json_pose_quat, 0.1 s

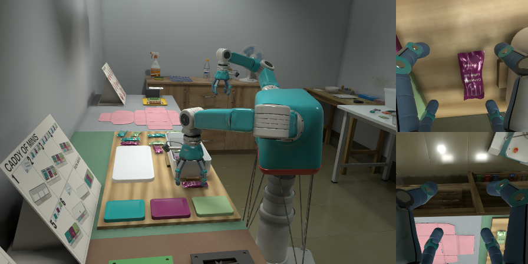R 333 -440 992, 0 0 -100, 49 87 0, 81, tips 0 -47 123, 47 0 123, 0 47 123, -47 0 123. L 380 406 835, -1 0 -100, 81 -58 0, 103, tips 0 58 123, 58 0 123, 0 -58 123, -59 0 123. Base. Camera 252 1431 1323, 10 -95 -30, -99 -12 5
{"right": {"position": [0.333, -0.440, 0.992], "rotation": [0.002, 0.252, 0.968, 0.000], "gripper": 0.081, "thumb": [0.000, -0.047, 0.123], "index": [0.047, 0.000, 0.123], "middle": [0.000, 0.047, 0.123], "ring": [-0.047, 0.000, 0.123]}, "left": {"position": [0.380, 0.406, 0.835], "rotation": [0.001, -0.890, -0.457, 0.003], "gripper": 0.103, "thumb": [0.000, 0.058, 0.123], "index": [0.058, 0.000, 0.123], "middle": [0.000, -0.058, 0.123], "ring": [-0.059, 0.000, 0.123]}, "base": [0.000, 0.000, 0.000]}

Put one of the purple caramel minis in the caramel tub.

{"right": {"middle": [0.000, 0.048, 0.123]}, "left": {"position": [0.372, 0.401, 0.831], "rotation": [0.001, -0.875, -0.484, 0.003], "gripper": 0.100, "thumb": [0.000, 0.054, 0.123], "index": [0.056, 0.000, 0.123], "middle": [0.000, -0.056, 0.123], "ring": [-0.057, 0.000, 0.123]}}
